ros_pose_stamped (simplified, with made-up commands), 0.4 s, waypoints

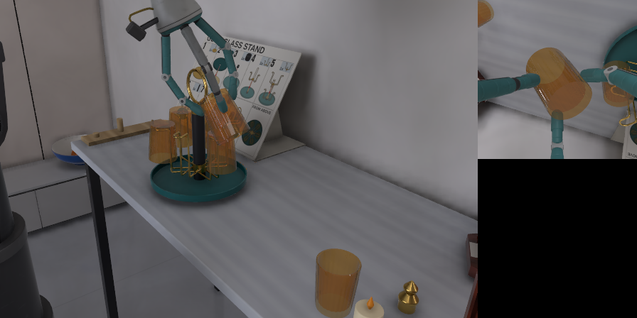R 387 -158 252, 18 -38 -91, 80 59 -9, 52, tips 0 -29 198, 33 18 199, -27 15 199. Base. Camera -291 -473 482, 84 34 -41, 38 -92 1
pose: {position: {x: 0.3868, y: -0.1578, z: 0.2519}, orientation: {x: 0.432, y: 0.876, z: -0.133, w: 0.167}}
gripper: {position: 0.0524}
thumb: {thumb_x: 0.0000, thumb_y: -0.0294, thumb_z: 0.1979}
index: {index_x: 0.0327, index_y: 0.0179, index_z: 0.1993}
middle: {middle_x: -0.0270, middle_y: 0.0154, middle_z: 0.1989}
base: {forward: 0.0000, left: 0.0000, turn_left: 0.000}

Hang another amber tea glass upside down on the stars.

pose: {position: {x: 0.4184, y: -0.0592, z: 0.2532}, orientation: {x: 0.663, y: 0.732, z: 0.077, w: 0.137}}
gripper: {position: 0.0376}
thumb: {thumb_x: 0.0000, thumb_y: -0.0264, thumb_z: 0.1979}
index: {index_x: 0.0057, index_y: 0.0119, index_z: 0.1933}
middle: {middle_x: -0.0030, middle_y: 0.0120, middle_z: 0.1930}
base: {forward: -0.0001, left: 0.0000, turn_left: 0.000}
